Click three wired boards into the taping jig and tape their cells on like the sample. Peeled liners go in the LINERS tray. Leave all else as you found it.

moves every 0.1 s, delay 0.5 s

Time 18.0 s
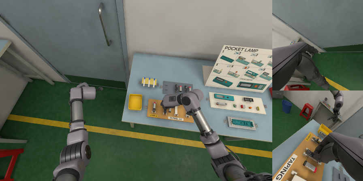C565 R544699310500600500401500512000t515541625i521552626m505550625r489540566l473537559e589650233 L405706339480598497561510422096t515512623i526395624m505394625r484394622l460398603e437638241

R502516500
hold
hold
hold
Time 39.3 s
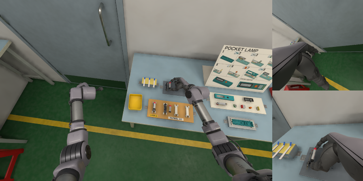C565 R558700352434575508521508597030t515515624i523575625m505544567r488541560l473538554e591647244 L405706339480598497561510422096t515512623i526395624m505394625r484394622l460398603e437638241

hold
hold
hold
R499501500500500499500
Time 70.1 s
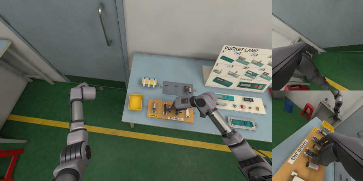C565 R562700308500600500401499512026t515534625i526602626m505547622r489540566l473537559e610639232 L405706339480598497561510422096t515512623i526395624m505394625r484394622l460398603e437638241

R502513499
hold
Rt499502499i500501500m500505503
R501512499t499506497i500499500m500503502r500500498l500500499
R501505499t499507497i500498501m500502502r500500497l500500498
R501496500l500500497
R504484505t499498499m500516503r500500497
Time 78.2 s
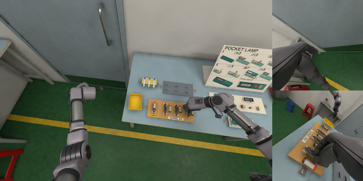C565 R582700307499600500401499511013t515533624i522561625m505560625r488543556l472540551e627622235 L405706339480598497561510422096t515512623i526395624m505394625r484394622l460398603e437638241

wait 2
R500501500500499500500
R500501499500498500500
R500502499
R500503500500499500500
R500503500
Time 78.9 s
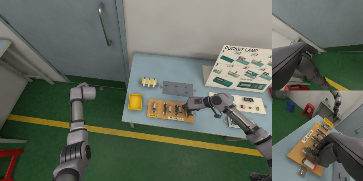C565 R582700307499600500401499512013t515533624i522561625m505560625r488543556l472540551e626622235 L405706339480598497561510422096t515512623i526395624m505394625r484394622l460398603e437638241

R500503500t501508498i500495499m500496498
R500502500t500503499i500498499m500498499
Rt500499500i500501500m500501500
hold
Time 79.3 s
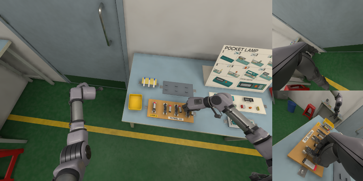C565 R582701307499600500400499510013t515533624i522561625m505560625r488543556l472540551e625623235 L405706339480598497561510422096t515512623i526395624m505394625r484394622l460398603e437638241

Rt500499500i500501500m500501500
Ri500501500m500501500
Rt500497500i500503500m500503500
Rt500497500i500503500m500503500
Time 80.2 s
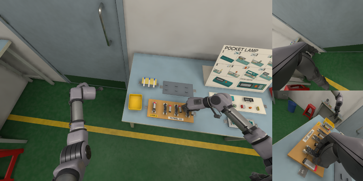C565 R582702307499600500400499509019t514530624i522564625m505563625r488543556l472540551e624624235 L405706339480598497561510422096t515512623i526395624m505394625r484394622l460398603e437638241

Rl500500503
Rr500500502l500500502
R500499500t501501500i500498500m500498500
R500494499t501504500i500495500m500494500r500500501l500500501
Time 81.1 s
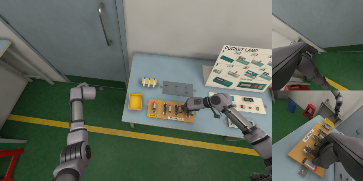C565 R582702307499600500400499509023t515528624i522566625m505566626r489540565l473537559e624624235 L405706339480598497561510422096t515512623i526395624m505394625r484394622l460398603e437638241

Rt500506500i499494500m500494500
Rt500506500i499494500
Rt500505500
Ri500498499m500499499
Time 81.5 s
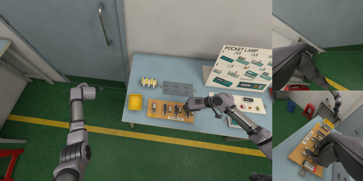C565 R582698306500600500401500511012t515532624i522560625m505558626r489540566l473538560e628620235 L405706339480598497561510422096t515512623i526395624m505394625r484394622l460398603e437638241

Rt500505498i500497498m500498498r500500499l500500499
Rt500509497i500495498m500497498r500500498l500500498
Ri500496499r500500497l500500497
R500502500t500504499i500497499m500499500r500500497
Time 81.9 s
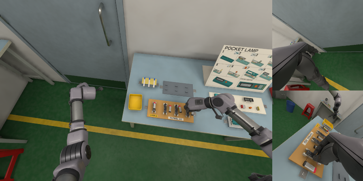C565 R581698306500600500401500512000t515538625i521553626m505551626r489540566l473538560e629619235 L405706339480598497561510422096t515512623i526395624m505394625r484394622l460398603e437638241

R500505500r500500497l500500498
R500508500t501504499l500501498
R500508500r500501498
R501509500t501506498i500496499m500496499
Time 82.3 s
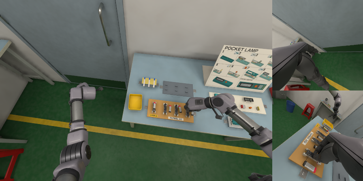C565 R581698306500600500401500512000t515541624i521551625m505549625r489540565l473538559e629619235 L405706339480598497561510422096t515512623i526395624m505394625r484394622l460398603e437638241

R501511499t501508498i500495499
R501513499m500496499
R501515499t501508497l500500499
R501516499r500500499
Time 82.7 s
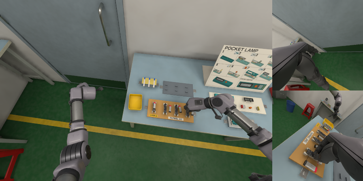C565 R581699306500600500401500512000t514540625i521551625m505549625r489540562l473538556e627621234 L405706339480598497561510422096t515512623i526395624m505394625r484394622l460398603e437638241

Rt502511496i500497499m500497499
Rt502513496i500497499r500501498
Rt502514496m500497499l500501498
Rt502515495i500496498r500501498
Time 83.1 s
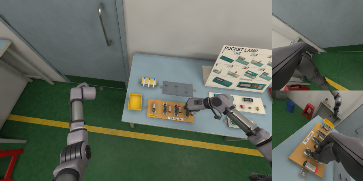C565 R581700306499600500401499512000t515540625i521549625m505548625r488541560l473539555e627622234 L405706339480598497561510422096t515512623i526395624m505394625r484394622l460398603e437638241

hold
hold
R503508499r500501498l500501499
R504501499
R503490499
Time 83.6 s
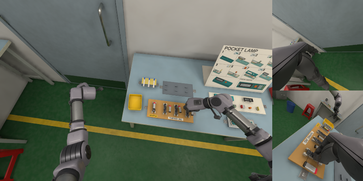C565 R581700306499600499401499512000t514538625i520547624m505545624r488542558l473539553e626622234 L405706339480598497561510422096t515512623i526395624m505394625r484394622l460398603e437638241

R502481499m500496498
R500479501t502511496i500497498m500500498
R500485500r500500501
R499492500t502512496i500496498m500499498
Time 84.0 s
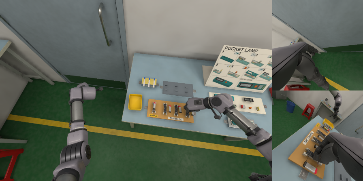C565 R581700306499600499401499512000t514538625i520548625m505545624r488543556l472540552e627622234 L405706339480598497561510422096t515512623i526395624m505394625r484394622l460398603e437638241

Rt502512496i500494498m500497498
hold
Rt501508498i500495499m500498500r500500498l500500499
Rt501503499i500498499m500500501r500500499
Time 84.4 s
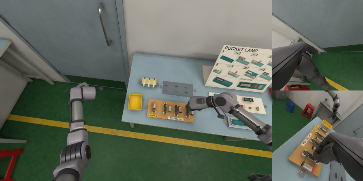C565 R582693306500600500401500512000t515541624i521550625m505547624r488543556l472540551e632613236 L405705339480598497561510422096t515512623i526395624m505394625r484394622l460398603e437638241

Rt500497501i501506502m500498497
Rt500481503i502522504m500490484r500499502l500500501
Rt498465503i503538503m500489466r500498505l500499503
Rt497458500i504546497m500496458r500498507l500499504
Rt501466497m500504468r500500507l501497506
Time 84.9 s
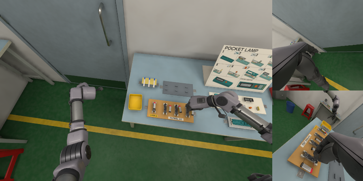C565 R582692306500600500401500512000t515542624i521551626m505548624r488543556l472540551e633610237 L405705339480598497561510422096t515512623i526395624m505394625r484394622l460398603e437638241

Rt502478496r500499506l501498506
Rt502488497
Rm500501498
R499500500t500503501i500498501l500500501
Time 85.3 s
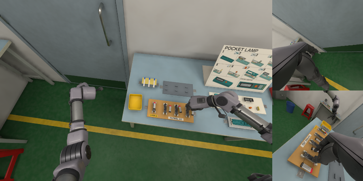C565 R582692306500600500401500512015t514525627i523572629m505539608r488542557l472540552e633610237 L405705339480598497561510422096t515512623i526395624m505394625r484394622l460398603e437638241

R494500504t500508501i499495501
R487501510500501500500t500511501i499491501
R478502517t500511500i499490500
R470501523500502500500t500511495i499490499
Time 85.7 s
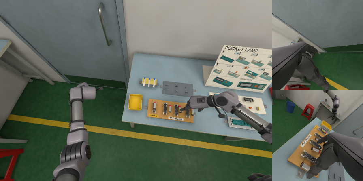C565 R582692306500600500401500512069t515490624i526604625m505543576r489540565l473537558e633610237 L405706339480598497561510422096t515512623i526395624m505394625r484394622l460398603e437638241

R463501529500503500500t500511491i499490494
R458501533500503499500t500511487i499490490
R455501535500503499500t500510487i499490486
R454501535500503500500t500510492i499491489
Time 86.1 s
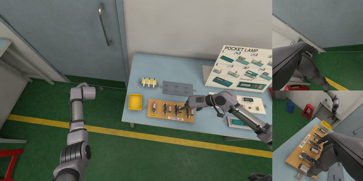C565 R579692307500600500401500513060t515496625i525599626m505543575r489540566l473537559e631615237 L405706339480598497561510422096t515512623i526395624m505394625r484394622l460398603e437638241

R454501535500503500500t500510497i499491494
R456501534500503499500t500510499i499490498
R456501534501503499500t500510500i499490500
R455501535501503500500t500503500i500498500
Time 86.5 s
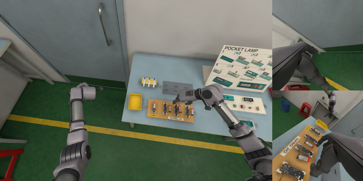C565 R565693318500600499401500516038t515511616i524584620m505543575r489540566l473537559e612636240 L405706339480598497561510422096t515512623i526395624m505394625r484394622l460398603e437638241

R455501535501503500500t500499499i500499499m500500498r500500499l500500499
R456501535501503500500t500493500i500498500m500500499r500500501l500500501
R456501534501503499500t500498500i499495500m500500501r500500501l500500501
R458501533500503499500t500503500m500500501r500500501
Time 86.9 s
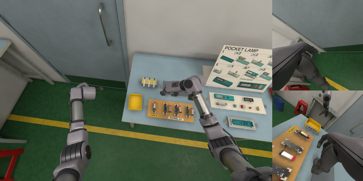C565 R546693332500600499402500520019t515523609i523572610m505543575r489540566l473537559e585648252 L405706339480598497561510422096t515512623i526395624m505394625r484394622l460398603e437638241

R463501529500503500500i500497500
R471501523501502500500t500505500l500500499
R479501516501502500500
R486500510t500499500i500499500
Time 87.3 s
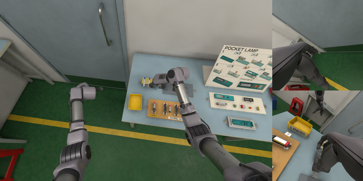C565 R528694346500600499403500524015t515525608i523567609m505543573r489540566l473537559e562647264 L405706339480598497561510422096t515512623i526395624m505394625r484394622l460398603e437638241

R494500505t501501499i500496499m500500499r500500498l500500499
Rt500501500i500501500m500501500r500500499l500500501
Rt500502499i500499499m500500499l500501500
R500500500t499501500i500502500m500500501r500500501l500500501
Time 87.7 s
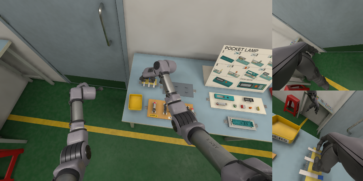C565 R512694358500600499404500528010t515528608i522563610m505543574r489540567l473537560e547639276 L405706339480598497561510422096t515512623i526395624m505394625r484394622l460398603e437638241

Rt500501500
hold
hold
R500504496
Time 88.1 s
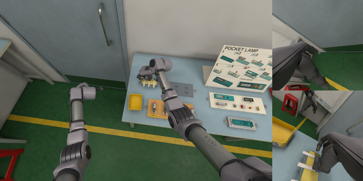C565 R508694361500600499404500529008t516530608i522561609m505544574r489540565l473537559e544636278 L405706339480598497561510422096t515512623i526395624m505394625r484394622l460398603e437638241

R500509493501500500500
R500512492
R500511495
R500509498
R500507499
R500505500
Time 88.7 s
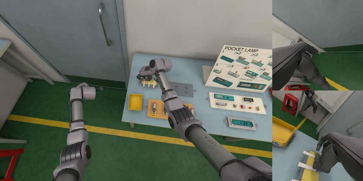C565 R508695360500600500404500529007t516531608i522562609m505544575r489540566l473537560e544636278 L405706339480598497561510422096t515512623i526395624m505394625r484394622l460398603e437638241

R500502500
Ri500500501
Rt500501501i500499501
Rt500504501i500496501
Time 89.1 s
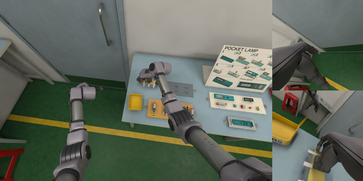C565 R509699358500600500404500529007t516531608i522562609m505544575r489540566l473537560e544638276 L405706339480598497561510422096t515512623i526395624m505394625r484394622l460398603e437638241

Ri500496500
Rt500504500i500495500
Ri500495500
Rt500502500i500496500
Rt500497500i500496500
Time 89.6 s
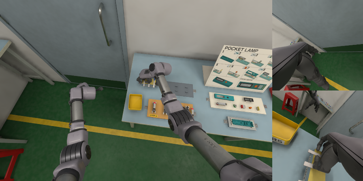C565 R508700358500600500404500529006t516531608i522562609m505544575r489540566l473537560e544638276 L405706339480598497561510422096t515512623i526395624m505394625r484394622l460398603e437638241

Ri500496500
Rt500501500i500499500m500500499r500500499l500500499
Rt500505499i500498498m500500497r500500497l500500497
Rt500505499
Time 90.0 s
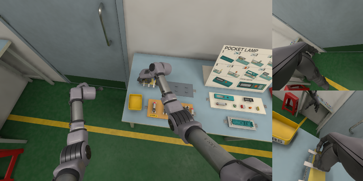C565 R508700358500600500404500529000t516535608i522555609m505544575r489540566l473537560e544638276 L405706339480598497561510422096t515512623i526395624m505394625r484394622l460398603e437638241

Rt500505499i500496498m500500497r500500497
Rt500504499m500500497r500500497l500500498
Rm500500497l500500498
Rm500500497r500500497l500500498
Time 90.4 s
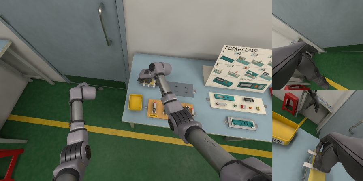C565 R508700358500600500404500529000t516534608i521553609m505544574r489540566l473537559e544638276 L405706339480598497561510422096t515512623i526395624m505394625r484394622l460398603e437638241

R501501499m500500497r500500497l500500498
R501498499
R501494499m500500497r500501498l500501498
R501488499
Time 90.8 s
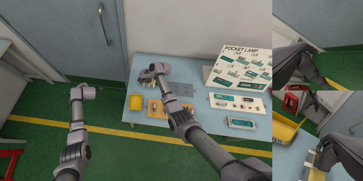C565 R508700358500600500404500529000t516535608i521554609m505544570r489540562l473537556e544638276 L405706339480598497561510422096t515512623i526395624m505394625r484394622l460398603e437638241

R503485496
R511488485
R520495473m500501499r500501500l500501499
R528501462
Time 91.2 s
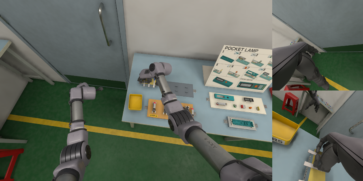C565 R509699358500600500404500529000t516535608i521554609m505544567r489540559l473537554e544638276 L405706339480598497561510422096t515512623i526395624m505394625r484394622l460398603e437638241

R532502457
R534502454
R535501454
R534501455
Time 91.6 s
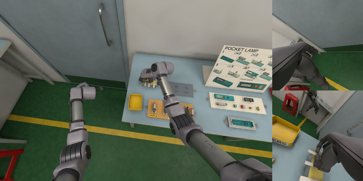C565 R511694354500600501404500529000t516535608i521554609m505544565r488541558l473538553e546641272 L405705339480598497561510422096t515512623i526395624m505394625r484394622l460398603e437638241

R533502455
R532502456
R529503460
R523510470
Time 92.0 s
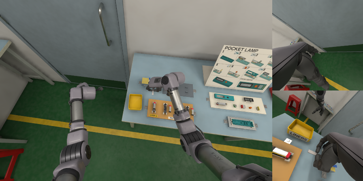C565 R525694337500600501404500529000t516535608i521554609m505545564r488542558l472539552e559651256 L405706339480598497561510422096t515512623i526395624m505394625r484394622l460398603e437638241

R515517481500500501500
R507518490
R502515496
R500508500
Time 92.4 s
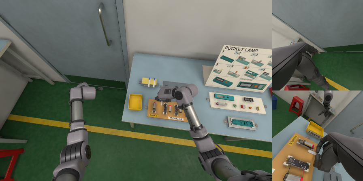C565 R538695319500600501404500529000t516535608i521554609m505545564r488542558l472539552e578653238 L405706339480598497561510422096t515512623i526395624m505394625r484394622l460398603e437638242

hold
hold
R500500500
hold
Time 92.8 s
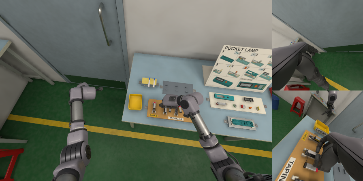C565 R544701311499600501404499529000t516535608i521554609m505545564r488542558l472539552e588651229 L405706339480598497561510422096t515512623i526395624m505394625r484394622l460398603e437638241

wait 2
R500502500500501500500
R499504500500502500500
R499505499
R500504499t501503498i500497498
Rt500501500i500499500
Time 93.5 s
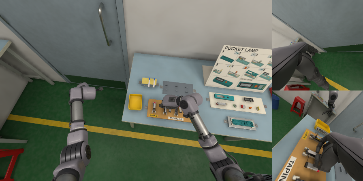C565 R544702312500600501404499529000t516535608i521554609m505545564r488542558l472539552e587651229 L405706339480598497561510422096t515512623i526395624m505394625r484394622l460398603e437638241

Rt500499500i500501500
hold
Rt500498500i500501500
R500501500i500502500
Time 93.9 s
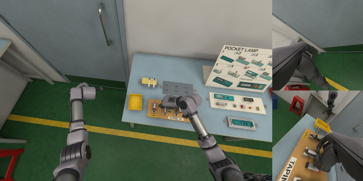C565 R544704311499600501405499530000t516535608i521554609m505545564r488542558l472539552e587651228 L405706339480598497561510422096t515512623i526395624m505394625r484394622l460398603e437638241

Rt500495500i500504500
Rt500494501i501505501
Rt500494501i501505501
Rt500495501
Ri500501500
Rt500500501i500501500m500499502r500499502l500499502
Rt500503500m500499505r500499505l500499504
